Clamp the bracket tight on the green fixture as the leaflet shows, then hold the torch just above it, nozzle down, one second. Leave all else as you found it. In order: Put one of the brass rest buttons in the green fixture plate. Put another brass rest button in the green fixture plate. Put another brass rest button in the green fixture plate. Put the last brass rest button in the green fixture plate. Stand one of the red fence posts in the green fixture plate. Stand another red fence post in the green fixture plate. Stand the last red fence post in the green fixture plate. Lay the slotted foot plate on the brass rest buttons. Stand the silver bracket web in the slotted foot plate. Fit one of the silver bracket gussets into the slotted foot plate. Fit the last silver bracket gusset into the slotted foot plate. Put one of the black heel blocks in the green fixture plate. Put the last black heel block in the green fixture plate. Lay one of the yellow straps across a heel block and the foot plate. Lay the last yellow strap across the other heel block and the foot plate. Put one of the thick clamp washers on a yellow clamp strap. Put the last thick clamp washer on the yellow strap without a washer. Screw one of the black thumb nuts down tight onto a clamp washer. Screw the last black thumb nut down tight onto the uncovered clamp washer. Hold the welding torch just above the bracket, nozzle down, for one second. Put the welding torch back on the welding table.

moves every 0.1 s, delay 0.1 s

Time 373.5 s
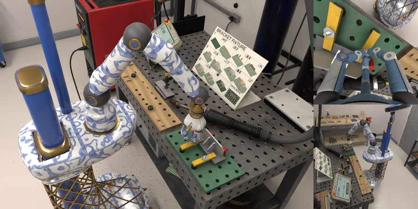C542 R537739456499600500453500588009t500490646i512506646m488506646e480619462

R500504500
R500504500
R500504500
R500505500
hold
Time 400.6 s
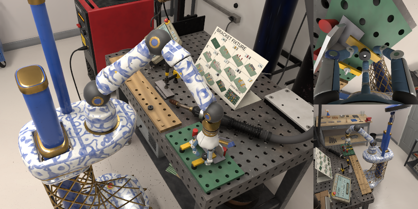C542 R548741434500600500436500423043t500471647i525515646m474515647e497632477

R500500500501440500500
R500500500500441500500
R500499500500439500500
R500500500501439500500
R500500500501441500500
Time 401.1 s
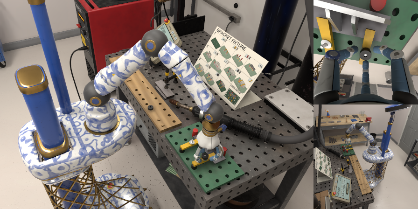C542 R548741434500600499529499404043t500471647i525515647m474515647e495629470

R500500500501440500500
R500499500501439499500
R500499500501440499500
R499500500500440500500
R500500501500440500500
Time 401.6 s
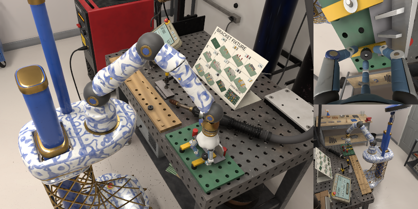C542 R548741434500600500600500491043t500471647i525515647m474515647e491627460

R500500501501440500500
R500499500501441500500
R500499500501441499500
R500500500501440499500
R500500500500439499500e496501487
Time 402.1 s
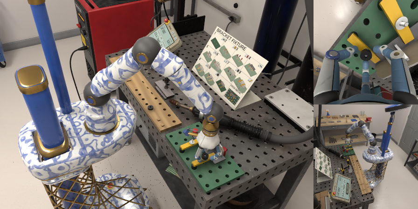C542 R548740434500600500563500578043t500471647i525515647m474515647e488627453

R500500500500440499500
R500500501500439500500
R500500500500440500500
R500500500501439499500
R500499501501444499500
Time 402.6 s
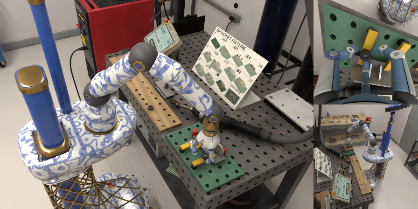C542 R548741434500600500460500592043t500471647i525515647m474515647e486628445

R500499500500465499500
R500500500500486500500
hold
R500500500500500500500
Rt500504500i498499500m503498500
R500500500500501500500t500506500i496498500m505497500
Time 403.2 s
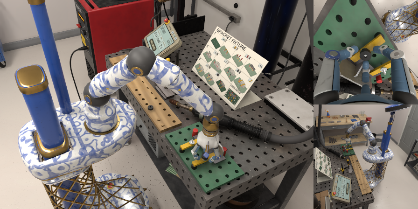C542 R548741434500600500426500567043t500471647i525515647m474515647e484629441

R500500500500503500500t500506500
R500500500500504500500t500506500i496497500m505497500
R500499501500504500500t500506500i496497500m505497500
R500499500500506500500t500506500i496497500m505497500
R499500500500510500500t500501500i496498500m505497500
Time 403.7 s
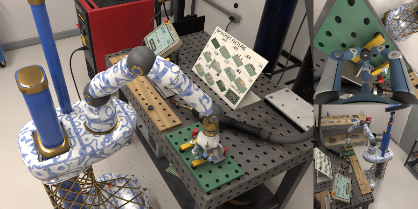C542 R548741434500600500429500570029t500479647i520511647m481511647e484629441

R499500500500516500500t500500499i495498500m501499499
R499500500500523500500t500509497i493496497m509495496
R500500499500538501500t500521491i482490489m521487488
R500500500500552501500t500529484i472484479m531481477
R500500500499559501500t500530482i470481476m533479474
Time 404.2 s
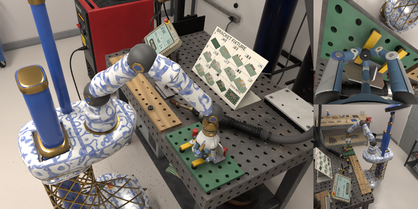C542 R548741434500600500460500592023t500480647i516510646m483511647e485628444

R499500500499560501500i471481477
R499499500500560501500t500528483m531478475
R499499500500560501500
R499499499499560501500
R499499499499560501500
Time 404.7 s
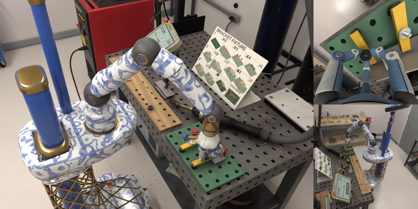C542 R548741434500600500569500572022t500482647i515511646m484512646e489627454

R499499499500560500500
R499500499500560500500
R499499499499560501500i471480477m530477475
R499499499499561501500
R499500499500560500500
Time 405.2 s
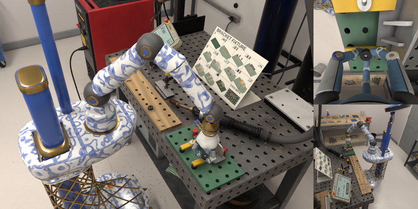C542 R548741434500600500599500483022t500482647i516510646m485512646e491627461

R499499499500560500500
R499499499500560501500i471480477m529476476
R499499499499560501500
R499499499499561501500
R499499499499560500500
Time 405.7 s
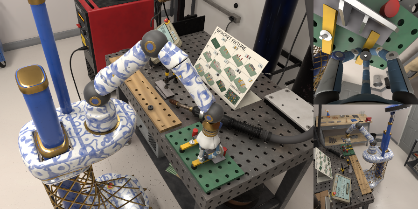C542 R548741434500600500521500402021t500481647i516509646m485511646e495630472

R499499499499560500500
R499499499499561500500
R500499499500560500500m528477477
R500499498500560500500
R500499498499560501500
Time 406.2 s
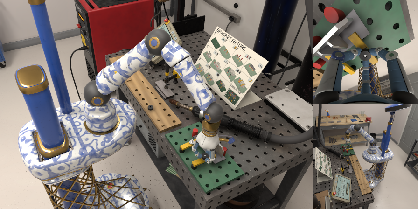C542 R548741434500600500431500428021t500480647i516509646m484510646e498633479

R500499499499559501500i473481478m529477476
R500499499499560500500
R500499498499557500500
R500499498499536500500i474480479
R500499498500514500500
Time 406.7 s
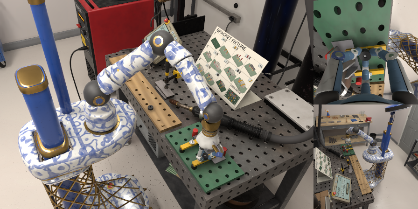C542 R548741434500600500403500526022t500481647i514510645m483509646e501639487

hold
Ri475479479m531478476
R500500500500500500500
hold
hold
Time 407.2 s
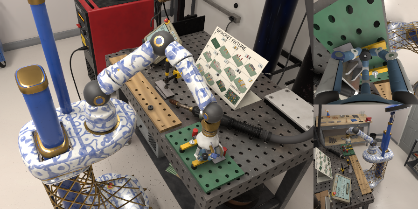C542 R548741434501600501408500539021t500481647i515510645m483509646e502639488

hold
R500500500500500500500
Ri476478480
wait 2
Rt499528484i475481481m529480478
R500499499500497501500t500514494i488489493m515489492
R501499498499495501500t500499500i500499500m501500500
R501499498499493501500i501500500m499500500
R501499498499490500500t500498500i502500500m499500500
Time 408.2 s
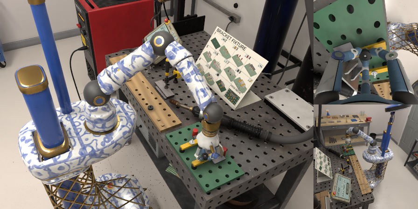C542 R548741434500600500406500534025t500479647i515511646m481510647e502639488

R500500499500484500500t500498499i502500499m499500499
R500500500500477500500t500497500i503500499m499501499
R500500500500462500500t500492500i508504500m494505499
R500500500500449500500
R499500500501442500500i506503501
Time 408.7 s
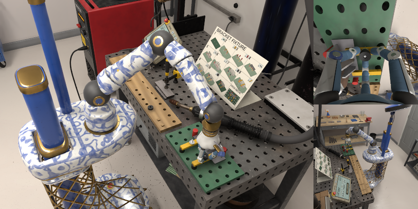C542 R548741434500600500400500498033t500475647i519512646m478512647e501637485

R500500500501439500500m499501500
R500499500501439500500
R500499500500439500500
R500500501500440499500
R500500501501440500500
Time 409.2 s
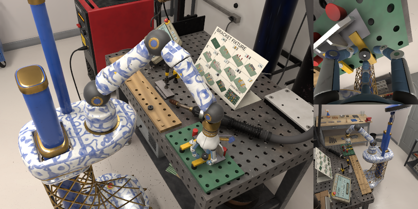C542 R548741434500600499464499407043t500470647i525515646m474515647e496631474

R500499500501440500500
R500500500501439500500
R500500500501439500500
R500500500501441500500
R500500500501440499500
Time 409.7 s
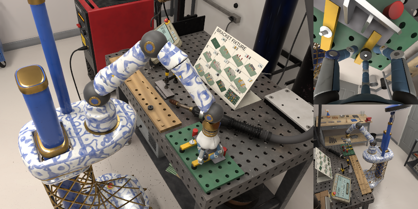C542 R548741434500600500557500418043t500470647i525515646m474515646e494629467

R500499500501439499500
R500499500500440500500
R500500501500440500500
R500500501501440500500
R499500500501439499500
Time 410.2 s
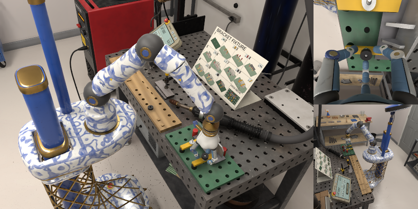C542 R548741434500600500597500523043t500470647i525515646m474515646e490627456

R500500500501440499500
R500499501500440499500
R500499500500441500500
R500500500500440500500
R500500500501439499500
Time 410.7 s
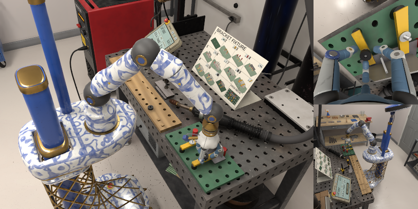C542 R548741434500600500525500597043t500470647i525515646m474515646e487627448

R500500500501440499500
R499500500500441499500
R500500500500444499500
R500499500500464500500
R500499500500486500500
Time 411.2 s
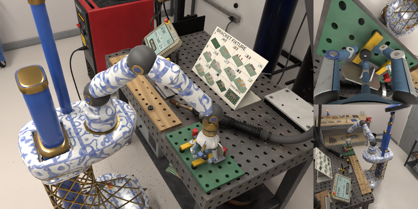C542 R548741434500600500435500576043t500470647i525515646m474515646e484629441

hold
hold
R500500500
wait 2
R500501500
hold
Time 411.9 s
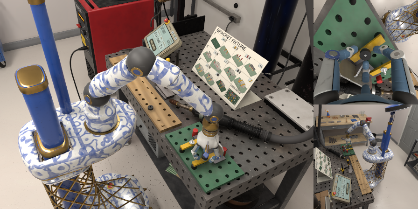C542 R548741434500600500426500567043t500470647i525515646m474515646e484629440

hold
hold
Rt500506500i496498500m504498500
R500500500500502500500
R500500500500503500500t500506500i496497500m504498500
R500499500500505500500t500506500i496497500m504498500
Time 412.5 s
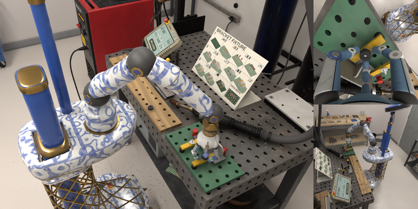C542 R548741434500600500427500569035t500475647i522513646m477513647e484629440

R500499500500507500500t500506500i496497500m504498500
R500500500500510500500t500501499i496498500m504497500
R499500501500515500500t500500499i496498500m504497500
R499500501500523500500i499500500m504497500
R500500500500538501500t500506498i494497498m505497498
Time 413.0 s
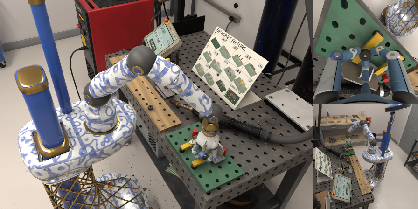C542 R548741434500600500442500582027t500477647i518510647m482510647e485629441

R500500500500551501500t500517493i482490490m517490490
R500500499500559501500t500526487i472484480m527482480
R500500499499560501500t500528484i469482476m530480476
R500499499499560501500i471482477m529479476
R500499499499560500500t500526485
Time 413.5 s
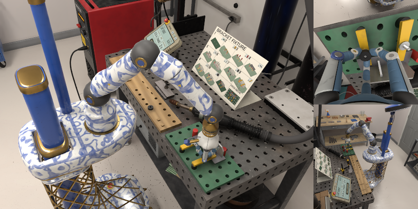C542 R548741434500600500543500590021t500481646i515510646m485512646e488627450

R499499499500560500500i471481477m528478477
R499499499500560501500
R499499499500560501500
R499499499499560501500
R498499499499560501500m527477477
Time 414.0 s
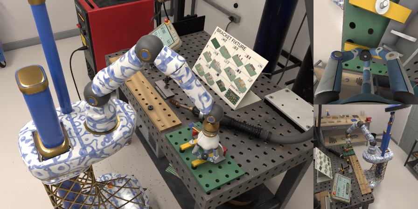C542 R548741434500600500600500505021t500481646i515510646m486512646e491627459

R498499499499560500500
R498499499500560500500
R498499499500561501500
R498499499500561501500m526476477
R498499499499560501500
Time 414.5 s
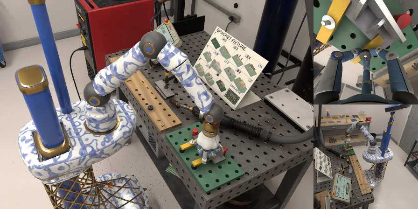C542 R549741434500600500560500420021t500481646i515509646m486511645e493629466

R498499499499560500500
R498499500499561500500
R498499500500561500500
R499499500500560501500
R499499500500560501500
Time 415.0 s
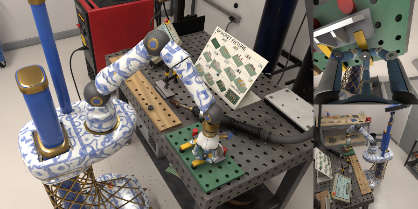C542 R548741434500600500457501410021t500480646i515509645m485510646e497631475

R499499500499560501500i472482478m526477477
R499499500499560500500
R500499499499559500500
R500499499500560500500
R500499499500557500500i473481479m527477477
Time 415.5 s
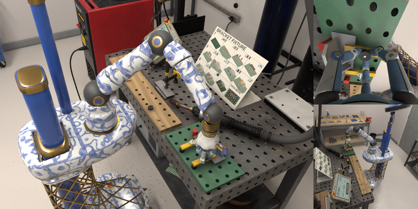C542 R548742434500600501400500506021t500480646i514510645m484510646e501637485

R501499499499537500500
R501499499499514501500
hold
hold
R500500500500500500500
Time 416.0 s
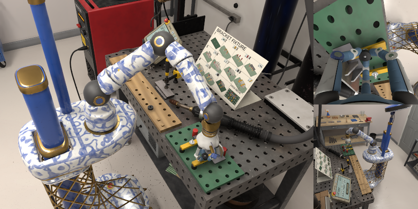C542 R548742434500600500408500538021t500480646i514510645m484510646e502640488

Ri474481480
hold
hold
R500500500500500500500
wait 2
Ri475480480m526476477
Rt500526485i475483481m527478478
R500499499500499500500t500513494i488490493m514489492
R501499498500496500500t500499500i499500500m501500500
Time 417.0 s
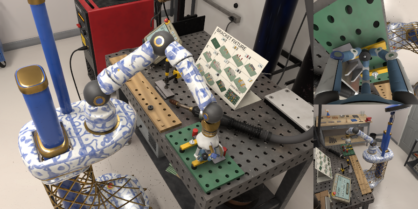C542 R548742434500600500408500538021t500480646i514509645m484510646e502639488

R501499498500493500500i501500500m499500500
R501499498500492500500t500498500i501500500m499500500
R501499499500487500500t500498500i502500499m500500499
R500500500500481500500t500497500i503500499m499501499
R500500500500468500500t500493500i509503500m494503499
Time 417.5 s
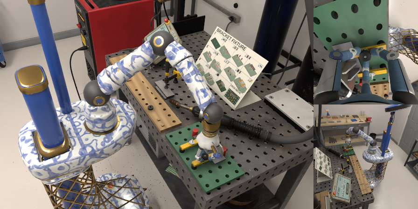C542 R548741434500600500403500523028t500477646i517512646m480512647e501639487

R500500500500453500500i509503501m493504500
R500499500500443500500i506503501m494503500
R500500500500440500500m498501500
R499500500501440500500
R500499500501440500500i501500500
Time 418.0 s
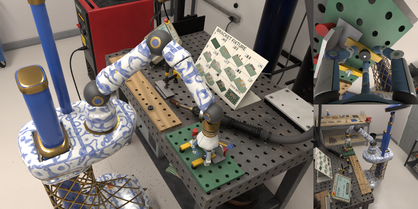C542 R548742434500600500422500437043t500471646i525515646m474515646e499634480

R500499501500440500500
R500500501500439500500
R500500500501440500500
R500500500501440500500
R500500500501440500500
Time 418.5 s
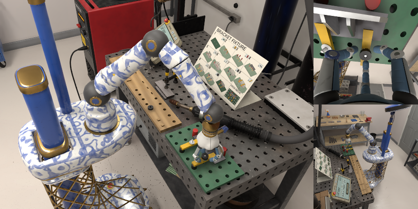C542 R548741434500600500519500402043t500471646i526515646m474515646e495630471

R500499501501440500500
R500499500501439500500
R500500500501439499500
R500500500501440499500
R500500500500440500500
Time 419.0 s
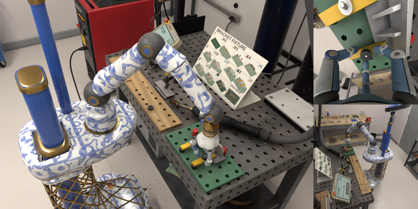C542 R548741434500600500596500472043t500471646i526515646m474515646e492628462

R500500500500440500500
R500500501501439500500
R500499500501440499500
R500499500501440499500
R500500500500440499500
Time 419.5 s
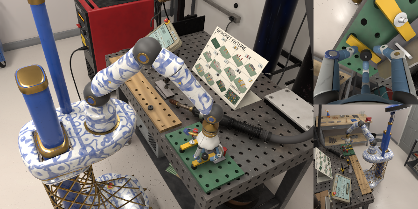C542 R548741434500600500562500579043t500471646i526515646m474515646e488627451

R500500501500440499500
R500500501500439500500
R499500500500440500500
R500500500501440499500
R500499500501439499500
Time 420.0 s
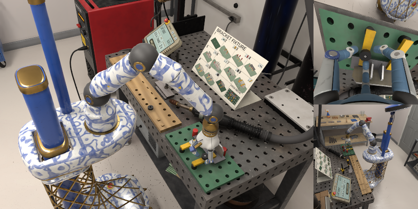C542 R548741434500600500459500591043t500471646i526515646m474515646e485628443

R500499500500455499500
R500500500500479500500
hold
hold
Rm499500500
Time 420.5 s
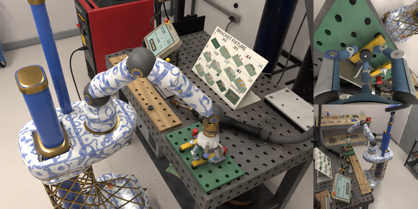C542 R548741434500600500426500567043t500471646i526515646m474515646e484629439

R500500501500501500500t500505500i496498500m503498500
R500500500500502500500
R500500500500504500500
R500499500500505500500t500505500i496498500m503498500
R500499500500507500500i496498500m503498500
R500500500500510500500t500504500i496498500
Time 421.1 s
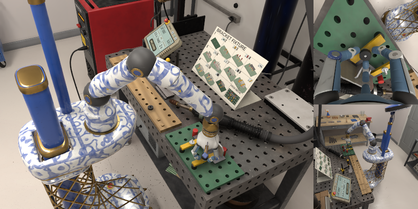C542 R548741434500600500429500571034t500476646i522512646m477513646e484629440

R499500500500515500500t500499500i496498500m503498501
R499500500500523500500i496498501m503498501
R500500500500537500500i496498500m504498500
R500500500500550501500i501500500m505497500
R500500500499557501500t500501500i497499499m502499500
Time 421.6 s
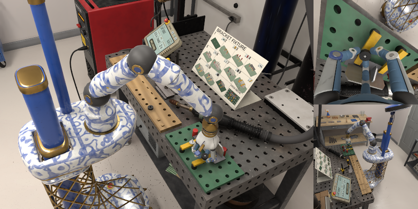C542 R548741434500600500460500592028t500476647i517510648m481511647e485628443

R500500499499559501500t500511496i485492493m513491493
R500500499499559501500t500521490i473485483m525483483
R500500499500559501500t500527485i468481475m532479474
R500500498500559501500
R499500498499559501500
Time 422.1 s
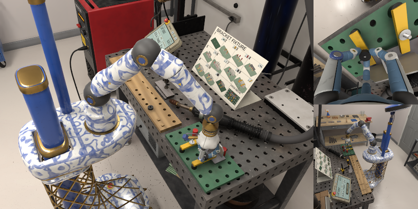C542 R548742434500600500559500581022t500479646i514509646m485512646e488627451

R499499498499559501500m530479476
R499499498499559500500
R498499498499559500500
R498499498499560501500
R498500498500560501500
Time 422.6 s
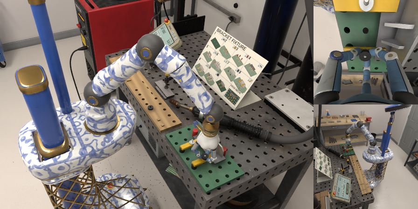C542 R549742434501600500599499489021t500480645i514509646m486513646e491628460

R498499499500556501500i469481475m528478477
R497499499499547501500
R497499499499536501500
R497499499500530500500
R498499499500529500500
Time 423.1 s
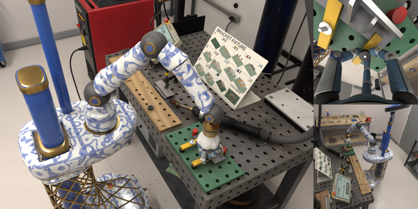C542 R549742434500600500553500415021t500480646i515508646m486512646e494629467

R498499500500528501500
R498499500500528501500
R498499500500529501500i467483475m526477478
R498499500499528500500
R499499500499528500500
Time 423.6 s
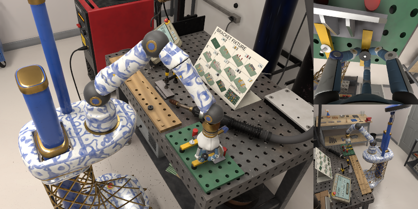C542 R548742434500600500504500400022t500479646i516507646m487512646e496630471

R499499500500529501500
R499499500500529501500
R499499500500529500500
R499499500500529500500i466485474m524476478
R499499501500529501500
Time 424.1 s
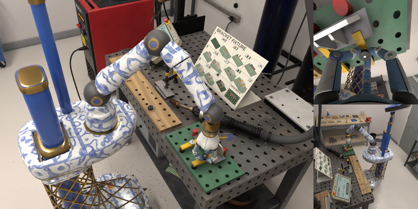C542 R548742434500600500455500411022t500479646i516505646m488514645e497632475

R498499502500528501500i466490476m523472478
R498498502500528500500i466493477m521470479
R498498501500529500500i465495477m519468479
R499498501500529501500m517467479
R499498502500529501500
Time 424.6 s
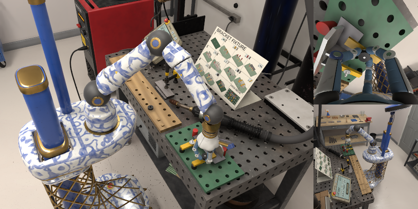C542 R548742433500600500417501445020t500480645i515501645m491516645e499634479

R499498502499528500500t501526485i465497477m517465478
R499498502499521500500t501526485i465499478m516464478
R500498502500515500500
R500498502500511500500t501525485i465500478m515462477
R500498502500510500500t501526485i465501478m515461477
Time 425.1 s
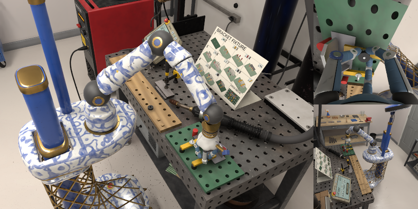C542 R548742433500600500402500482020t500480645i514500644m491517645e500636483

R500500501500499500500t501525486i465502479m514460477
Rt501525486i465503479
R500499501t501526485
Rt501526485i465503479
Rt501526485i464503478
